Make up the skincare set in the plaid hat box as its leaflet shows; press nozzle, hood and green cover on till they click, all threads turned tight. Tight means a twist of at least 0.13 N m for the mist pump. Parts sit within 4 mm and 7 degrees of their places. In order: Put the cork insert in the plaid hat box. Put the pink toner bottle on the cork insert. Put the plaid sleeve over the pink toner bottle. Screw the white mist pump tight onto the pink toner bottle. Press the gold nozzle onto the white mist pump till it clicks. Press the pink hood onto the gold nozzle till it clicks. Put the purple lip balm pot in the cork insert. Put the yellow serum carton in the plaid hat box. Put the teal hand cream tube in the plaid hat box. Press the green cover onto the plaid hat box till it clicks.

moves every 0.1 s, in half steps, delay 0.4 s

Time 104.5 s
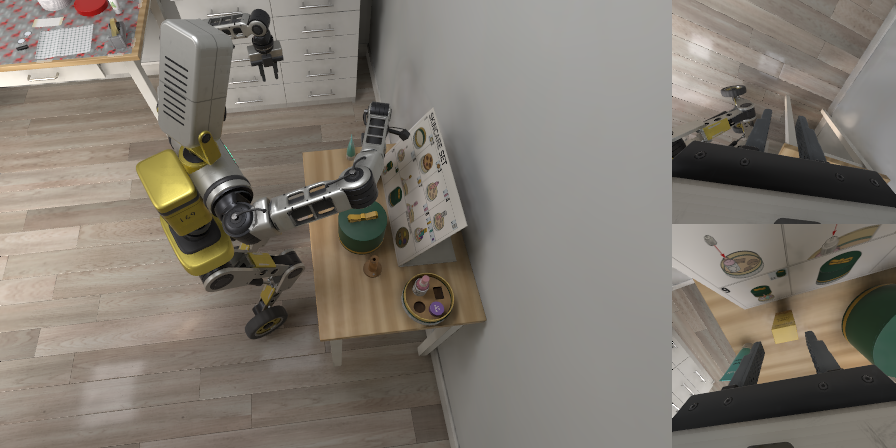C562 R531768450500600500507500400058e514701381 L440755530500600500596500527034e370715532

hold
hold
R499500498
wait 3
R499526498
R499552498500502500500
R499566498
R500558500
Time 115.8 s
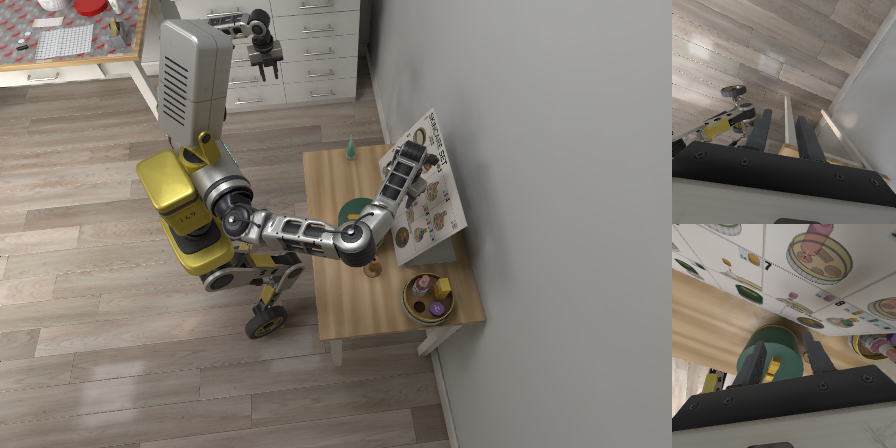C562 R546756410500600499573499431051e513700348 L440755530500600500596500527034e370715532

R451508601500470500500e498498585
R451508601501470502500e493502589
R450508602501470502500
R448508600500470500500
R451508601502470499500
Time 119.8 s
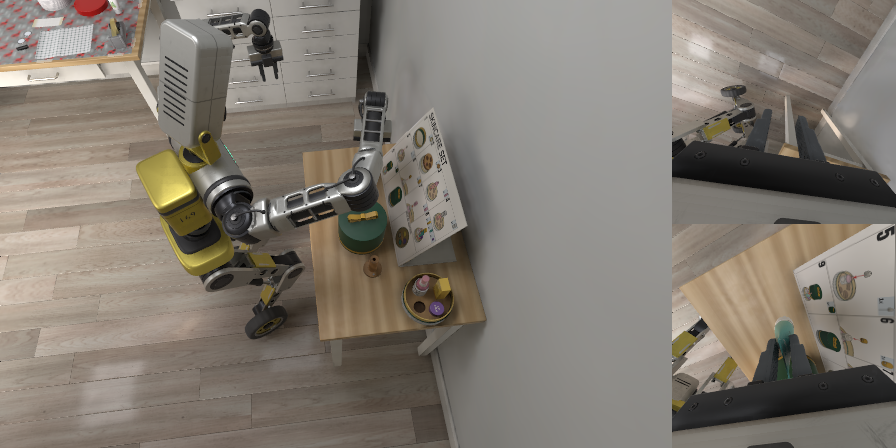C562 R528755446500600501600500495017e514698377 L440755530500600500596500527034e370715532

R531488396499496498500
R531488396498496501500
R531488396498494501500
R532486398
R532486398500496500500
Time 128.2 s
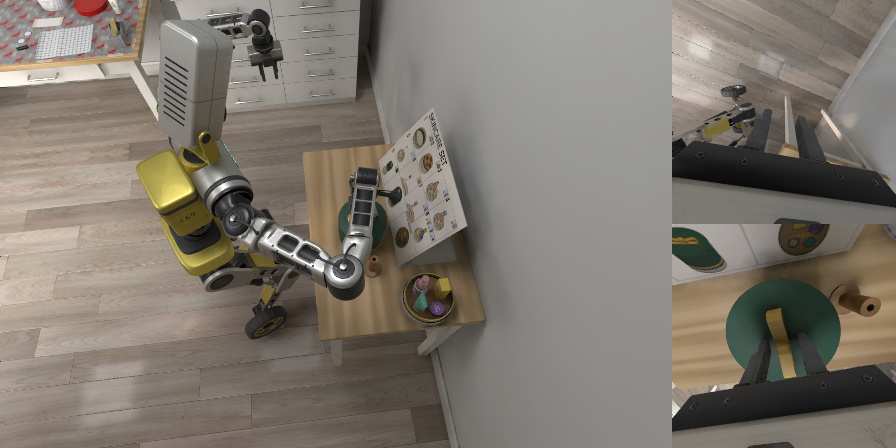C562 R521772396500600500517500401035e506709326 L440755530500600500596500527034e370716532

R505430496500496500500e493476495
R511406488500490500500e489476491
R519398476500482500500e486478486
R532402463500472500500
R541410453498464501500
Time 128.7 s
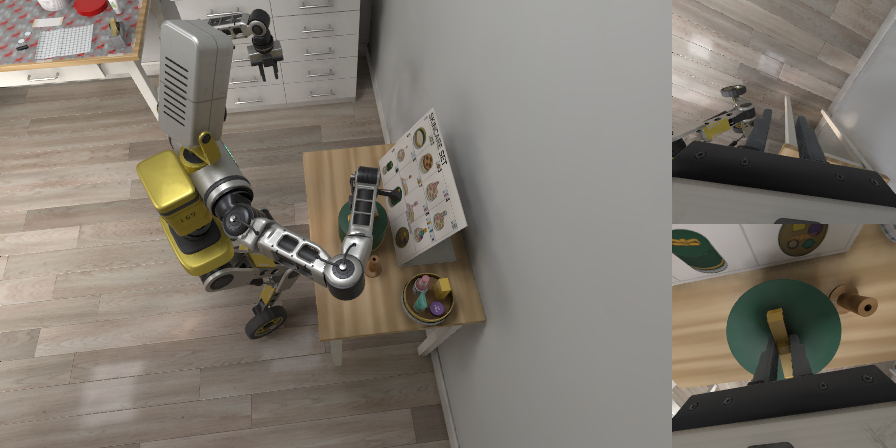C562 R521767396500600500518500402017e505707326 L440754530500600500596500527034e370715532

R551420442498456501500
R556430435500450500500
R560440429499446498500
R565448425499442498500
R568458422499440498500
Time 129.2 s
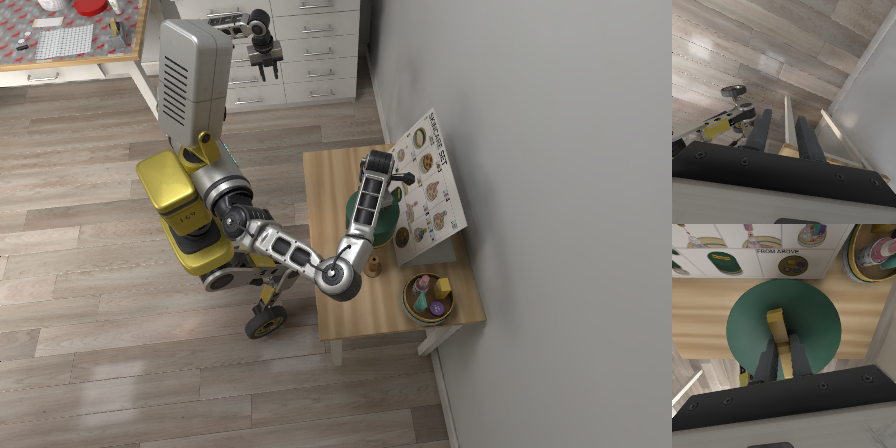C562 R529741387499600500541500409017e502703322 L440755530500600500596500527034e370715532

R571468420499438498500e498492501
R571480417499436498500e497486503
R573488416499436498500e502486509
R576496416499436498500e508488516
R574506417499436498500e514488523
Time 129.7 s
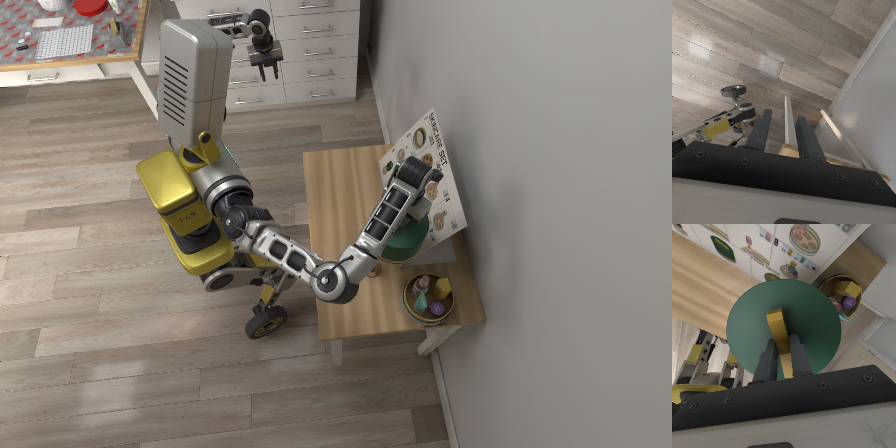C562 R546727367499600500581501442017e500702321 L440755530500600500596500527034e370715532

R565530428499444498500
R549550443499458498500
R528554468499476498500
R511546488
R503526500499498498500
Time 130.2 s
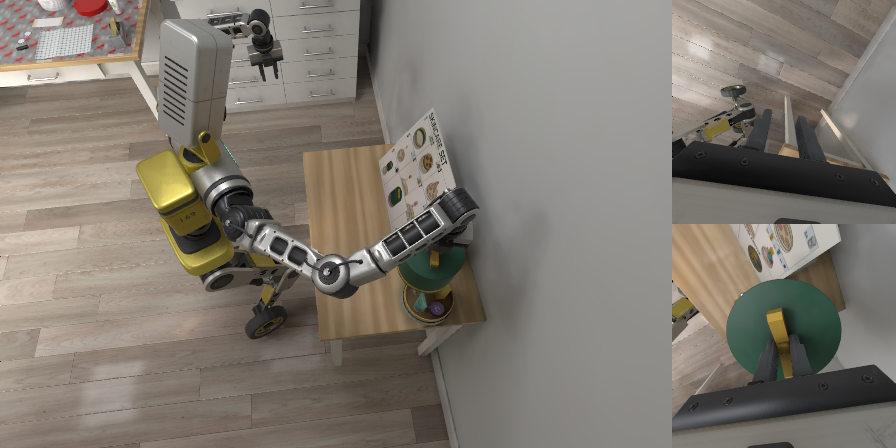C562 R565725345499600501600501497017e503700325 L440754530500600500596500527034e370715532

R501510502
hold
R500500500
hold
hold
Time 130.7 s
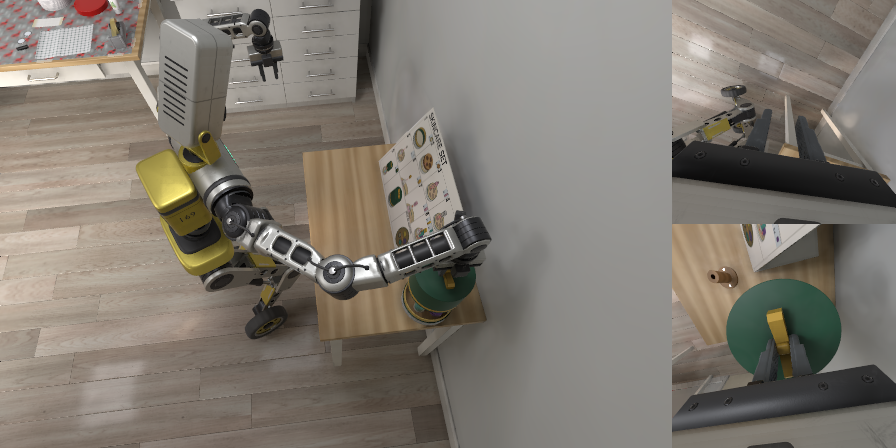C562 R570736339500600500599500512017e503703324 L440755530500600500596500527034e370715532

R500534500
R500568500
R500584497500498500500
R500580500
R498568501
R500554500
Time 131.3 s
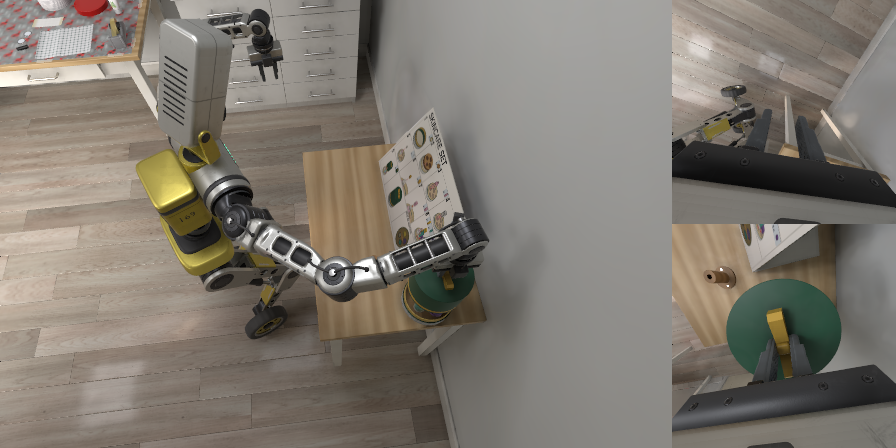C562 R570741339500600500599500512017e503704323 L440755530500600500596500527034e370715532

R500534500
R500522500
R500522500
R500526500
R500524500
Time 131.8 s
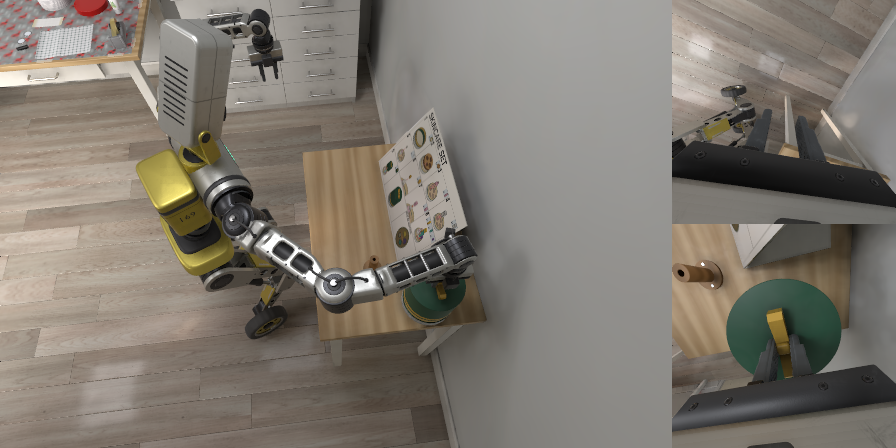C562 R570760339500600500599500513017e501712319 L440755530500600500596500527034e370715532

R500520500
R500520500
R500524500
hold
R500522500
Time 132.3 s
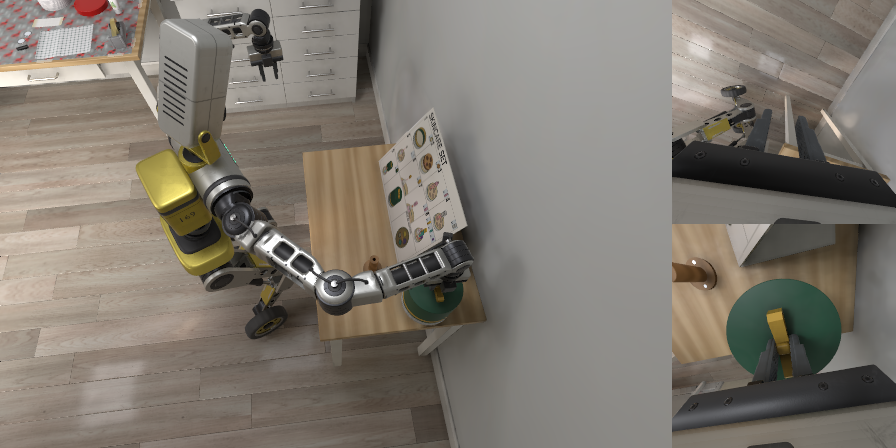C562 R570765339500600500599500513017e501713318 L440754530500600500596500527034e370715532

R499508498
R499494498
R500490500
hold
R500490503
hold
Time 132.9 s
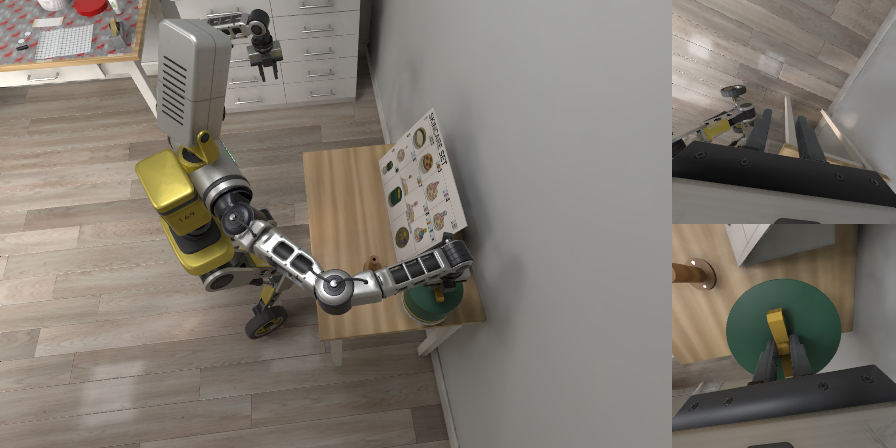C562 R570765339500600500599500513017e501713318 L440755530500600500596500527034e370715532

hold
hold
R505496506
R511498509
R511502509
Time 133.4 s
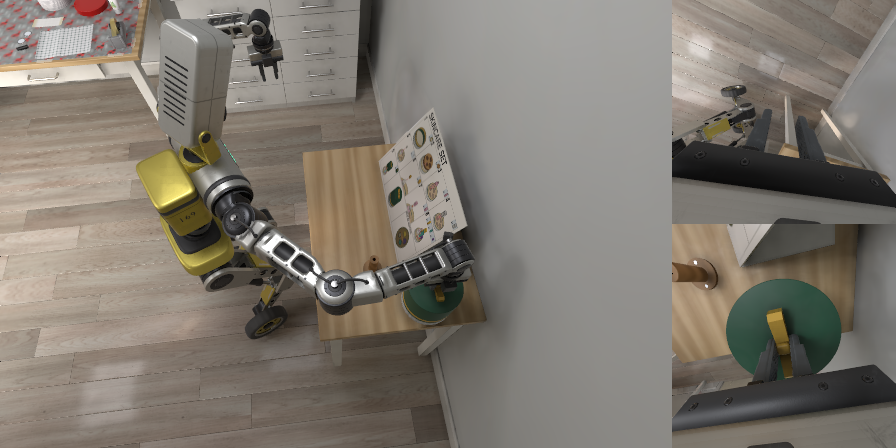C562 R570764339500600500599500513017e501713318 L440754530500600500596500527034e370715532

R505506503
R501504502
hold
hold
R500502500500500500540
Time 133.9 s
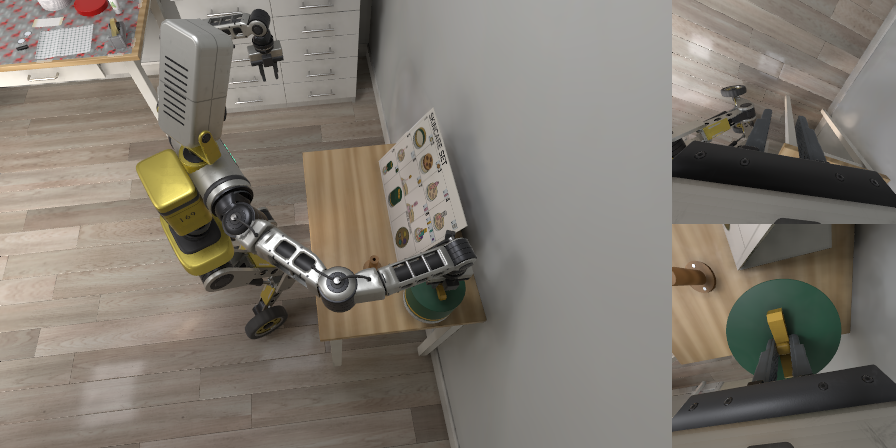C562 R572765340500600500599500513017e503713320 L440755530500600500596500527034e370715532

R500502500500500500540
R498502501498500501529
hold
R500486500
R500458500e497482503
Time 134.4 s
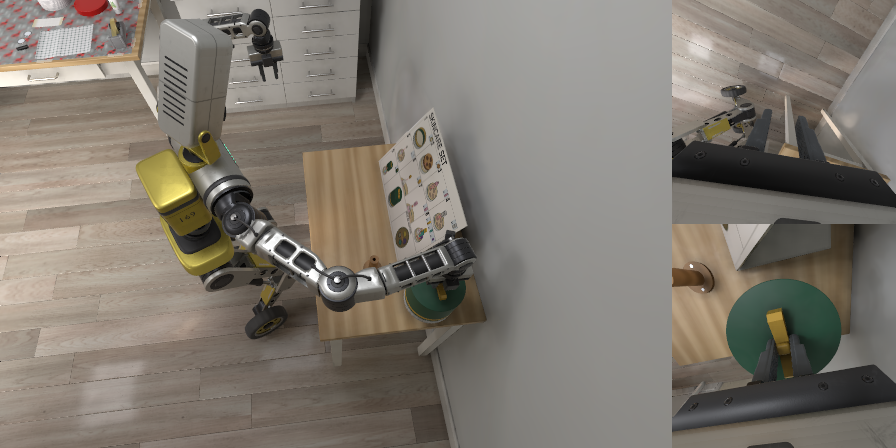C562 R572765341501600500599499513046e503713320 L440755530500600500596500527034e370715532

R489436509
R470430523
R454438536
R442448543
R444460542
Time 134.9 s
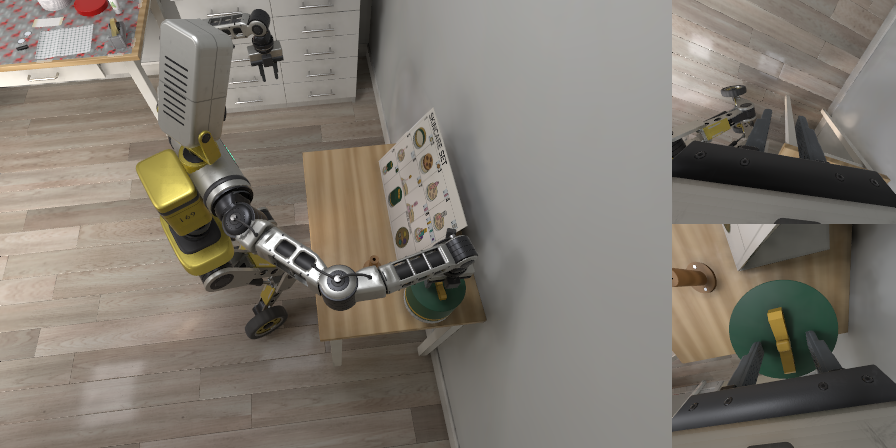C562 R572759341500600499599500513060e502710321 L440755530500600500596500527034e370715532

R456470534
R472482523
R488492510
hold
hold
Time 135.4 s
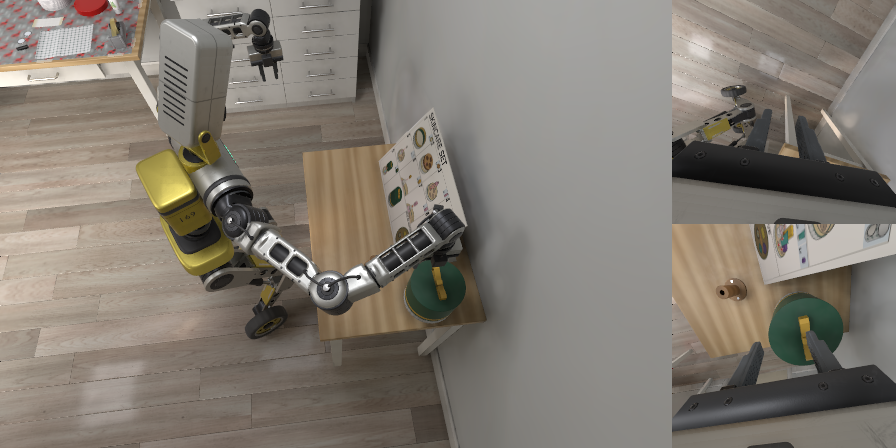C562 R559745351501600499599500513060e498709316 L440755530500600500596500527034e370715532

hold
hold
hold
hold
hold
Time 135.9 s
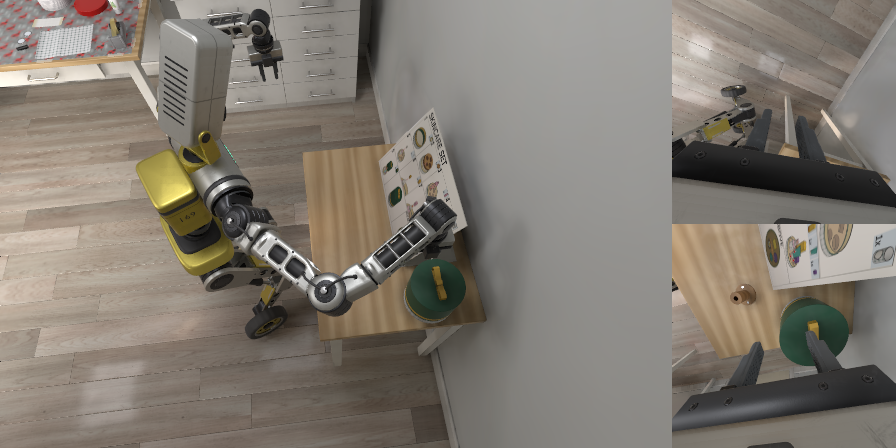C562 R556743353500600499599500513060e498709316 L440755530500600500596500527034e370715532

hold
hold
hold
hold
hold
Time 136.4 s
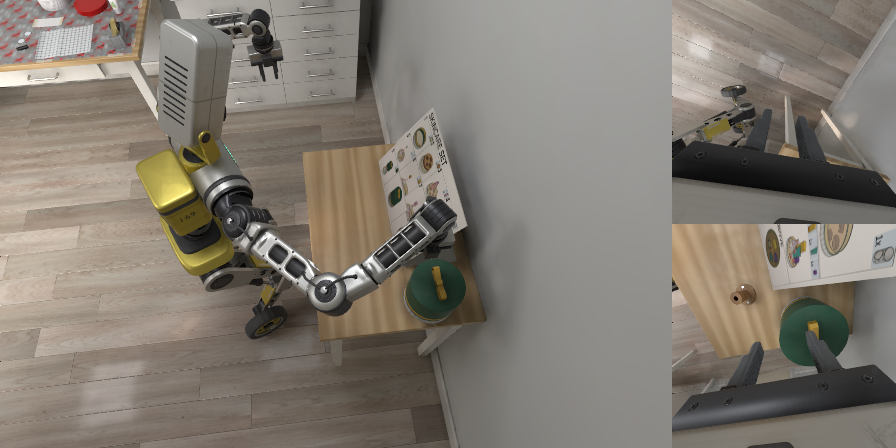C562 R556743353500600499599500513060e498709316 L440755530500600500596500527034e370715532

done
